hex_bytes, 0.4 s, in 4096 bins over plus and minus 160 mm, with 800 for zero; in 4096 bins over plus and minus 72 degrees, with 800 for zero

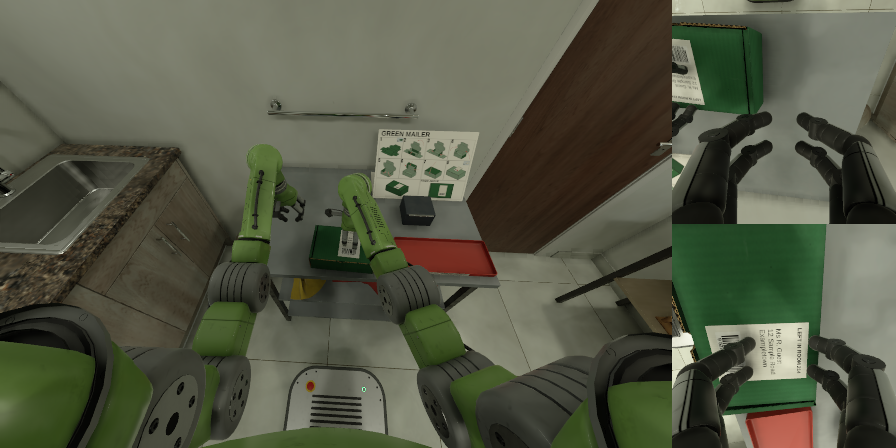R 55 681 476, 1 100 7, 13 -7 99, 56, tips 19 -38 146, 18 35 146, -18 34 146, -18 -45 146. L -153 596 504, 11 99 13, -99 10 7, 26, tips 18 21 146, 18 -21 147, -18 -21 147, -18 21 147. Base. Camera 1572, 0 79 61, 100 0 0

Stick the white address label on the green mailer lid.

7FF80D73E80080080065680077F8108008BD8118008BB81180075D80E7FA801805800800800CC6800800800800800800800800800800800800800800800
